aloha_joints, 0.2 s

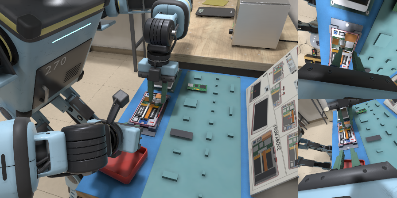R joints 130 61 -109 110 143 -50 104, 457 -157 73, -12 80 -58, 99 15 0, 20. L joints 125 22 -93 108 92 -81 4, 449 22 45, 1 -13 -99, 99 14 -1, 30. Torso joints 336. Base. Camera 689 -484 468, -37 70 -61, 89 45 -4
[2.183, 0.392, -1.616, 1.890, 1.611, -1.406, 0.067, 0.27, 2.264, 1.068, -1.899, 1.926, 2.496, -0.878, 1.823, 0.18, 0.336, 0.000, 0.000, 0.000]

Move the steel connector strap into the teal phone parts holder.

[2.196, 0.310, -1.626, 1.667, 1.641, -1.461, -0.075, 0.19, 2.268, 1.069, -1.898, 1.928, 2.496, -0.879, 1.826, 0.18, 0.335, 0.000, 0.000, 0.000]
